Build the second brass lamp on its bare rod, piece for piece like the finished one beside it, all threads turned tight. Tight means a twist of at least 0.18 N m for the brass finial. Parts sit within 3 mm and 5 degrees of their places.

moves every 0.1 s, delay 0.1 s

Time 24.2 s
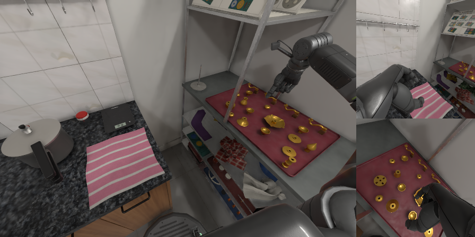C546 R606594377467593482572537558038t515510625i515584626m506544574r490540566l479539559e619554295 L400551277564572528520520404040t515480624i521426625m504426625r488425622l473423609e379546167 E482545

R489536517494515498500e482506525
R490533511496511498500e487506517
R491527505498506499500e493507508
R493523499
R493521497
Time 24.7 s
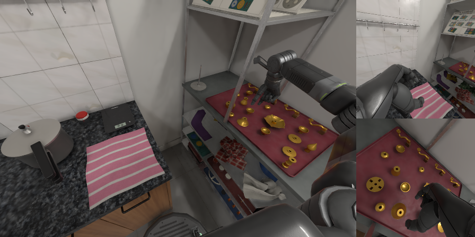C546 R601611381465592481581539543038t515510625i515584626m506544574r490540566l479539559e614558302 L400551277564572528520520404040t515480624i521426625m504426625r488425622l473423609e379546166 E482545

R492525496
R490530496
R492526496
R494517497
R497508499
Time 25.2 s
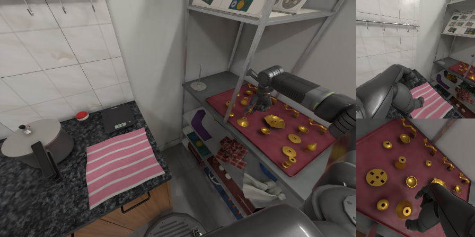C546 R597624379466592481581539543038t515510625i515584626m506544574r490540566l479539559e614561301 L400551277564572528520520404040t515480624i521426625m504426625r488425622l473423609e379546166 E482545

hold
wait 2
R499505500
R499512499
R499519499
R499521499
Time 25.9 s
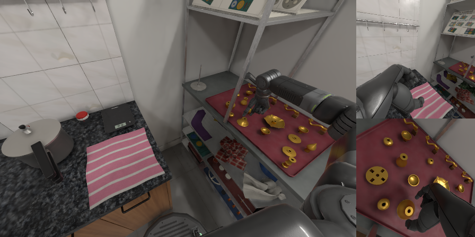C546 R597628379466592481581539543038t515510625i515584626m506544574r490540566l479539559e614563301 L400551277564572528520520404040t515480624i521426625m504426625r488425622l473423609e379546167 E482545

R499519499
R499514500
R499508501
Ri500501500
Rt500504500i500495500
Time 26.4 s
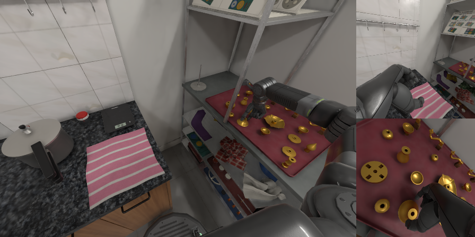C546 R597634379466592482582539543038t515510625i515582625m506544574r490540566l479539559e613565302 L400551277564572528520520404040t515480624i521426625m504426625r488425622l473423609e379546167 E482545

hold
hold
R498503499t500499499i500495500
Ri500495500
Rt500499500i500495500
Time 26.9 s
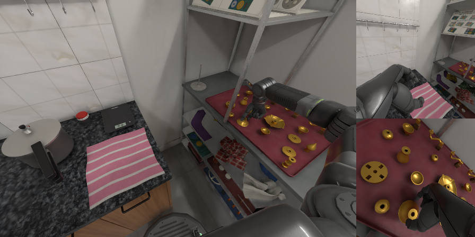C546 R597635379466592482582538543035t515511624i515579625m506544574r490540566l479539559e613565302 L400551277564572528520520404040t515480624i521426625m504426625r488425622l473423609e379546167 E482545

Ri500495500
Ri501495500
Ri500495500
Ri500495500
Ri500495500
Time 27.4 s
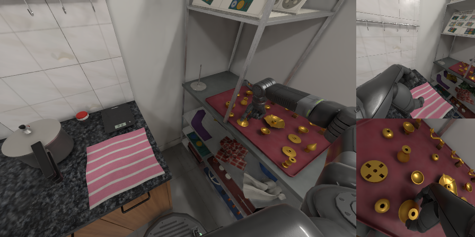C546 R597635379466592482581539543032t515511625i515573625m506543574r490540566l479539559e613565302 L400551277564572528520520404040t515480624i521426625m504426625r488425622l473423609e379546167 E482545

Ri500495500
Ri500494500
Ri500494500
Ri500493500
Ri501492500
Ri501491499
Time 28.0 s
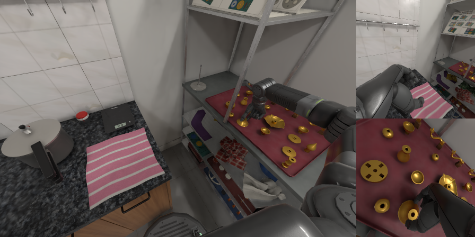C546 R597635379466592482581539543031t515510625i515568626m506543574r490540566l479539559e613565302 L400551277564572528520520404040t515480624i521426625m504426625r488425622l473423609e379546167 E482545

Ri501490499
Ri501490499
Rt500505500i501494499
Rt500508500i501493498m500500498r500500498l500500498
Ri501494498m500500497r500500497
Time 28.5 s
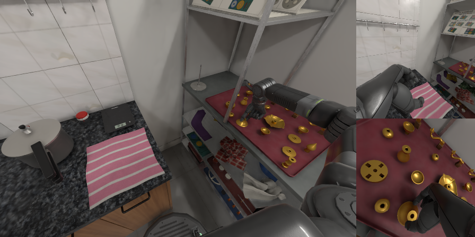C546 R597635379466592482581539543031t515508625i515564627m506544574r490540566l479539559e613565302 L400551277564572528520520404040t515480624i521426625m504426625r488425622l473423609e379546167 E482545

Rm500500497r500500497l500500497
Rm500500497r500500497
hold
hold
R497500499m500500498r500501499l500501499
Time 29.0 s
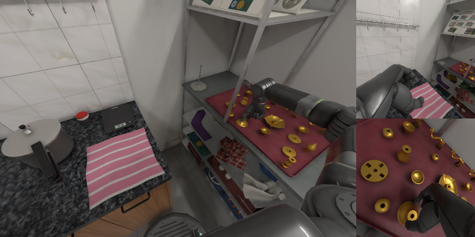C546 R597635379466592482581539543031t515508625i515564626m506544570r490540562l479539556e613565302 L400551277564572528520520404040t515480624i521426625m504426625r488425622l473423609e379546167 E482545

R494499498
R493499497
R494500498
R497500499
hold
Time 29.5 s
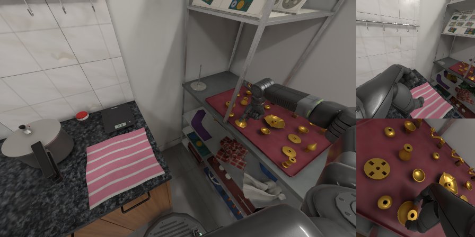C546 R594635378466592482582539543030t515509625i515565626m506544568r490541561l478541555e613565301 L400551277564572528520520404040t515480624i521426625m504426625r488425622l473423609e379546167 E482545

hold
R499500500500500501500t501508499i502490497
R499500501499500502500t501512499i502486496m500500499r500501498l500500499
R499500501498500503500t501515499i503483495m500500497l500501498
R499500501498500504500t501515499r500500497
R501500501496500508500m500500497r500501497l500501498
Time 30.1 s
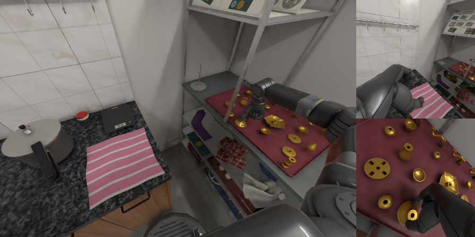C546 R595635378463591480580542542029t515510625i516565626m507544566r490541559l478541554e613565301 L400551277564572528520520404040t515480624i521426625m504426625r488425622l473423609e379546167 E482545

R501500502494500511500m500501497l500501498
R501500502493500513500
R501500502494500512500r499501499l500500499e493500509
R499500501495500509500
R495500499496499507500
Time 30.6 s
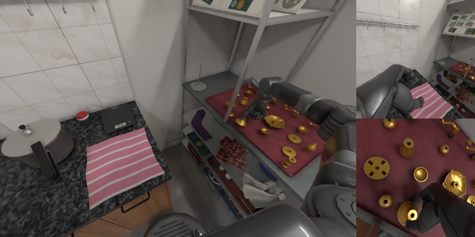C546 R595634378446579472570561537030t514510625i516564626m507545563r490543557l478542552e610565305 L400551277564572528520520404040t515480624i521426625m504426625r488425622l473423609e379546167 E482545

R491500496
R488500493500500500500
R488500493502500496500
R490500495504500493500
R493500497504500493500
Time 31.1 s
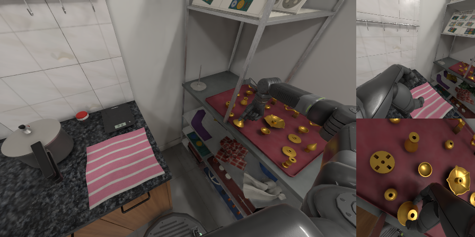C546 R590634375448581472571559538030t514510625i516564626m507545563r490543556l478542551e612565303 L400551277564572528520520404040t515480624i521426625m504426625r488425622l473423609e379546167 E482545

R495501498503500494500
Rt503515499r500500499
hold
hold
R499500500t501508500i501492498
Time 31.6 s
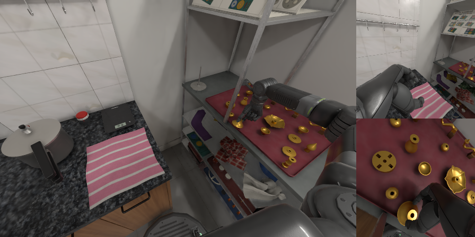C546 R589635375453584475574554540030t515510625i516564626m507545563r490543556l478542551e613564302 L400551277564572528520520404040t515480624i521426625m504426625r488425622l473423609e379546167 E482545

R499499500t499500500i500501500r500500501
Rt499499500
Rt500498500i500502500
R500498501t500498500i500502500
R500497501t500497500i500503500r500500499
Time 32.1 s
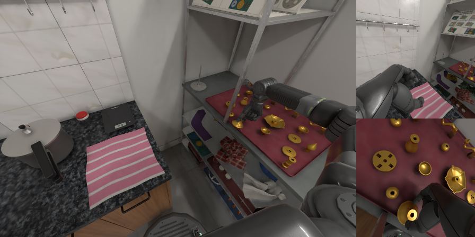C546 R589634375452584475574554540033t515508625i516566626m507545563r490543557l478542551e613564302 L400551277564572528520520404040t515480624i521426625m504426625r488425622l473423609e379546167 E482545

Rt500493500i500512499m500499504r500499502l501498502
Rt500494500i499516499m500498507r500497504l500499503
R500499500t500498500i499513499m500498508r500498507l501498505
Rt500503500m500500506
Rt500505500m500501504r500500504
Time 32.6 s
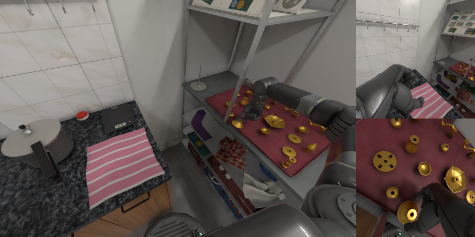C546 R589633375452584475574554540043t515503625i516580625m507543571r490540563l478540556e613564302 L400551277564572528520520404040t515480624i521426625m504426625r488425622l473423609e379546167 E482545

R500498501t500495500i499513500l500500502
R500492501i499517499r500500502
R500484500t500495500i499518499m500500501l500500502
R500475500t500501500i500510499
R500473500501498500500i500498500
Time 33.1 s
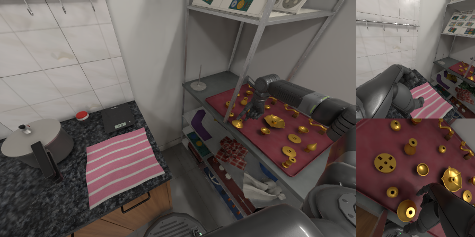C546 R589627375452584475574554540057t515499625i514599625m507544574r490540566l478539559e614562301 L400551277564572528520520404040t515480624i521426625m504426625r488425622l473423609e379546167 E482545

R499482501504494502500i500494501l501500501
R498493500506489504500i500495501
R499499500507487506500
R499500500508486506500
R499500500509486506500
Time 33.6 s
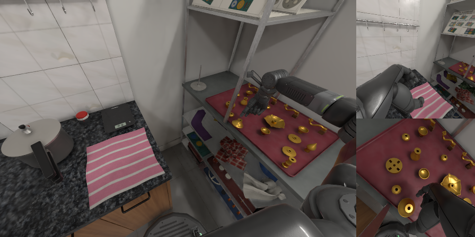C546 R589623375451584475561553558052t515501625i515593626m507544574r490540566l479539560e618561296 L400551277564572528520520404040t515480624i521426625m504426625r488425622l473423609e379546167 E482545

R499500500509485506500
R499500500509486506500
R499501500509487506500
R499500500509486506500
R498500500509486506500
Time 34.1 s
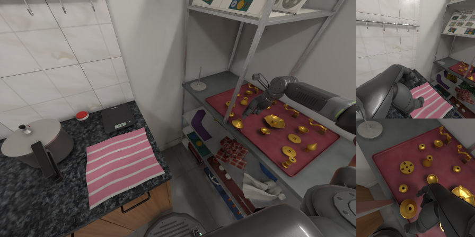C546 R588623374449582475537547580052t515501625i515593626m507544574r490540566l479539560e621560290 L400551277564572528520520404040t515480624i521426625m504426625r488425622l473423609e379546167 E482545

R499501500509485507500
R499501500509485507500
R499501500509485506500
R498500500509485506500
R499501500509484507500
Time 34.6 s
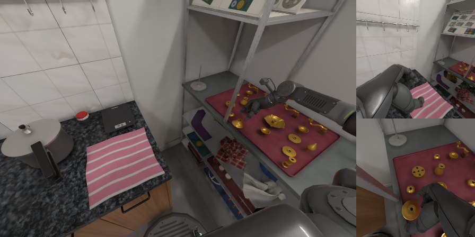C546 R588623374446580474508535593052t515501625i515593626m507544574r490540566l479539560e623560288 L400551277564572528520520404040t515480624i521426625m504426625r488425622l473423609e379546167 E482545

R499501500509484507500
R498501501510484506500
R498500501510485506500
R498501500509485506500
R498501500509485506500
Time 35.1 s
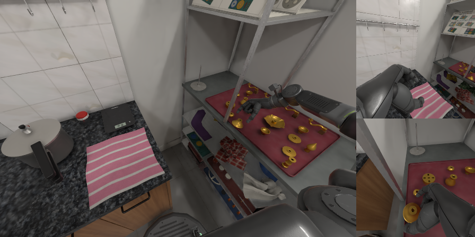C546 R587624374445579473477517596052t515501625i515593626m507544574r490540566l479539560e621563290 L400551277564572528520520404040t515480624i521426625m504426625r488425622l473423609e379546167 E482545

R498501500509484506500
R498500500508486506500e493506510
R499500500507488505500
R499500501505492504500
R499501500503495502500
